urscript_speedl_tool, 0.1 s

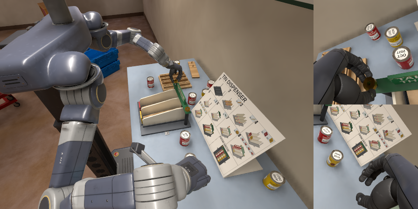R 59 477 170, 0 100 0, 76 0 64, 21, tips 15 29 124, 24 65 126, 7 65 126, -10 40 66, -22 39 60. L 89 559 795, 3 100 -5, -86 0 -51, 19, tips 16 -28 124, 23 -63 125, 7 -60 125, -10 -43 56, -22 -42 51. Base. Camera 720, -4 69 72, 100 5 0

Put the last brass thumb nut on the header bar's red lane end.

speedl(in_tool([0.000, 0.000, 0.000, 0.00, 0.00, 0.00]), a=5) # right
rq_move(200) # right
set_thumb([0.000, 0.000, 0.000]) # right
set_index([0.000, 0.000, 0.000]) # right
set_middle([0.000, 0.000, 0.000]) # right
set_ring([0.000, 0.000, 0.000]) # right
set_little([0.000, 0.000, 0.000]) # right
speedl(in_tool([-0.007, 0.003, 0.018, 0.00, 0.00, 0.00]), a=5) # left
rq_move(244) # left
set_thumb([0.000, 0.000, 0.000]) # left
set_index([0.000, 0.000, 0.000]) # left
set_middle([0.000, 0.000, 0.000]) # left
set_ring([0.000, 0.000, 0.000]) # left
set_little([0.000, 0.000, 0.000]) # left
set_base([0.000, 0.000, 0.00])
